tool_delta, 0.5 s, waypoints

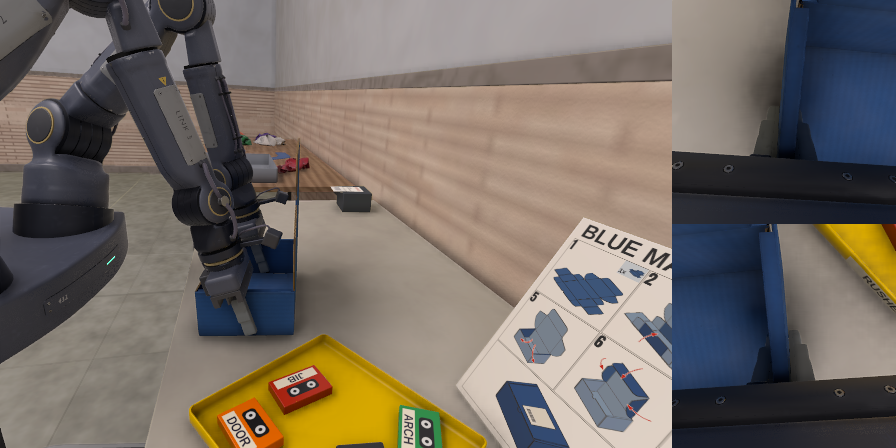R -125 374 547, 30 95 2, 8 0 -100, 9. L -143 374 782, 31 95 2, 8 0 -100, 9. Base. Camera 397, 2 32 95, 100 -6 0

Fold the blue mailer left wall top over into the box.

R500500501500500500517 L500500500500500500517 B500500500
